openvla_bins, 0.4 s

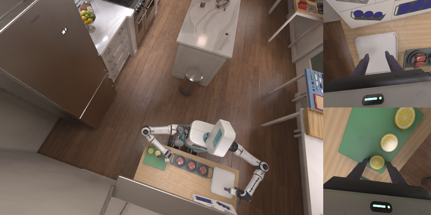R 38 534 1517, -8 37 92, -6 -93 37, 76. L 657 810 1342, -8 37 93, -95 -30 4, 62. Base. Camera 1704, 8 -38 -92

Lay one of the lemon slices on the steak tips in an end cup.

127 130 133 128 128 128 108 128 128 128 128 128 128 123 128 128 128
